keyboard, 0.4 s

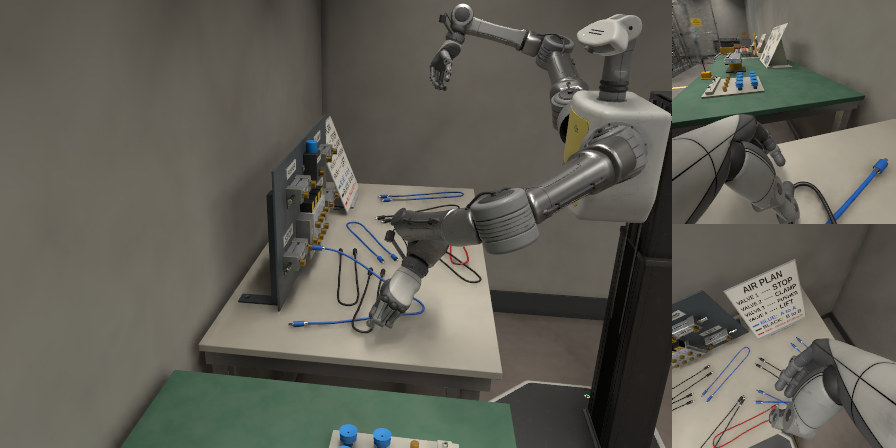R 358 294 2021, 0 66 -75, -51 64 57, 24, tips 15 30 134, 25 71 135, 6 70 135, -11 71 131. L 77 718 1190, -55 83 9, 17 0 99, 12, tips 16 -31 122, 18 -71 124, 7 -47 80, -11 -44 71. Base. Camera 759, 0 37 93, 100 0 0

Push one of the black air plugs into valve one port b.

L> a14 f22 w2
